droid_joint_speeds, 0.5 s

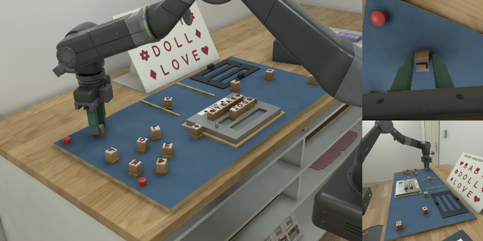R joints -25 62 48 0 70 3, 701 232 40, 0 0 -100, 39 -92 0, 28. Torso joints 459. Camera -111 864 604, 57 -67 -48, -77 -63 -4

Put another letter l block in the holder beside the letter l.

[0.00, 0.00, 0.00, 0.00, 0.00, 0.00, 1.00, 0.000]
